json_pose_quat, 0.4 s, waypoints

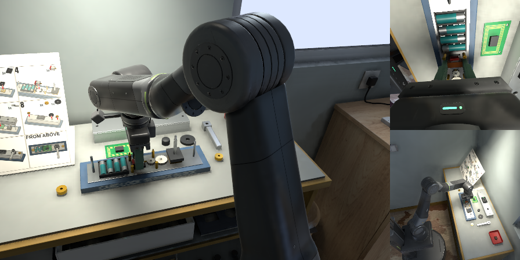R 563 174 50, 0 0 -100, 100 0 0, 35. Base. Camera -51 255 587, 76 -29 -58, -31 -95 7
{"arm": {"position": [0.563, 0.174, 0.050], "rotation": [0.001, 0.706, 0.708, -0.001], "gripper": 0.035}, "base": [0.000, 0.000, 0.000]}

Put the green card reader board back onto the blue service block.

{"arm": {"position": [0.562, 0.173, 0.043], "rotation": [0.001, 0.708, 0.706, 0.001], "gripper": 0.000}}
